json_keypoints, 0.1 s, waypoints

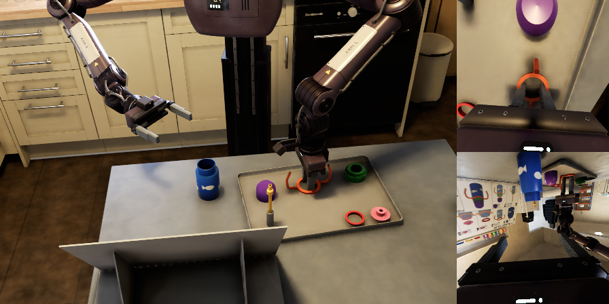R 459 -107 185, 50 86 -2, -86 50 1, 110. L 450 254 17, 0 0 -100, -93 -37 0, 27. Base. Camera 1483 273 974, -75 -17 -63, -18 98 -5
{"right": {"points": [399.0, -210.8, 187.0, 515.5, -139.8, 184.5, 403.1, -74.4, 185.4]}, "left": {"points": [450.0, 254.2, 136.8, 428.0, 245.3, 16.9, 471.3, 262.7, 16.8]}, "base": [0.0, 0.0, 0.000]}

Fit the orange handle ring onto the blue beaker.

{"right": {"points": [398.0, -207.0, 188.9, 514.6, -136.0, 186.9, 402.3, -70.6, 187.5]}, "left": {"points": [449.2, 254.3, 137.1, 426.7, 244.5, 17.0, 472.6, 263.4, 17.2]}, "base": [-0.1, 0.0, 0.000]}
